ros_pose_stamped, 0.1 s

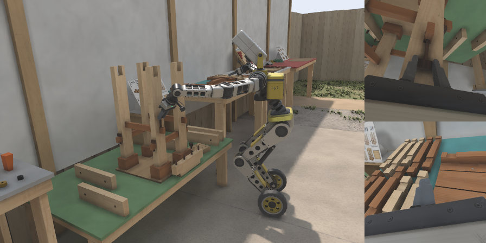R 386 -739 482, 92 12 -37, 13 -99 2, 0. L 566 598 409, 58 -15 -80, 26 97 0, 31. Base. Camera -104 2093 846, 33 -90 -28, -94 -32 -5
right_pose: {position: {x: 0.3855, y: -0.7393, z: 0.4824}, orientation: {x: -0.826, y: -0.058, z: -0.560, w: 0.030}}
right_gripper: {position: 0.0000}
left_pose: {position: {x: 0.5656, y: 0.5981, z: 0.4086}, orientation: {x: 0.124, y: 0.941, z: -0.039, w: 0.312}}
left_gripper: {position: 0.0309}
base: {forward: 0.0000, left: 0.0000, turn_left: 0.000}

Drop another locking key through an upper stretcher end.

left_pose: {position: {x: 0.5657, y: 0.5979, z: 0.4026}, orientation: {x: 0.124, y: 0.941, z: -0.039, w: 0.312}}
left_gripper: {position: 0.0000}
base: {forward: -0.0003, left: 0.0000, turn_left: 0.000}
